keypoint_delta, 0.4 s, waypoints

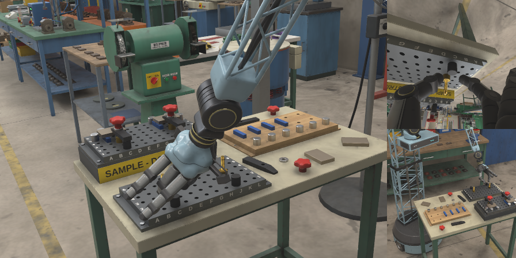R -71 496 932, -38 84 38, -71 -1 -71, 33, tips 0 -30 176, 30 123 159, 0 27 178, -30 122 159. Camera 570, -2 35 94, 100 6 0

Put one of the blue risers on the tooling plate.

R534455576507511481517509495t500506499i500502497m500493499r500502498
